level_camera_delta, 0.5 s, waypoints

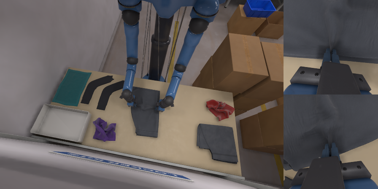R -60 1166 425, 25 97 -4, -16 0 -99, 9. L 141 1167 391, -31 95 5, 16 1 99, 8. Base. Camera 1186, 0 91 42, 100 0 0

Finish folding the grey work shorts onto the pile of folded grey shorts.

R507498498500500500496 L501504501501500500498 B500500500
